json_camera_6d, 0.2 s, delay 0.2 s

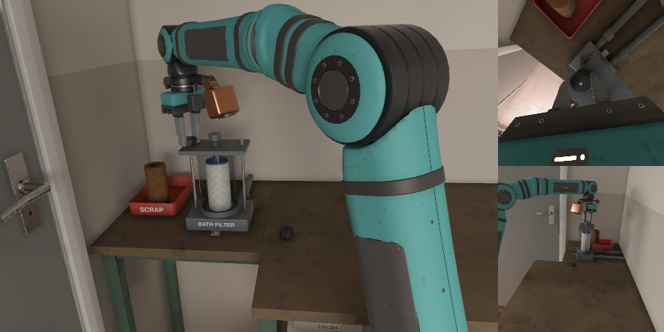R -148 -66 901, 4 94 35, 65 -29 71, 32. Camera 469, -4 -94 -35
{"arm": {"position": [-0.148, -0.066, 0.901], "rotation": [-0.761, -0.198, 0.618, 0.648, -0.287, 0.706], "gripper": 0.032}}

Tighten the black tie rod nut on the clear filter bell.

{"arm": {"position": [-0.148, -0.066, 0.901], "rotation": [-0.718, -0.215, 0.662, 0.695, -0.274, 0.665], "gripper": 0.000}}
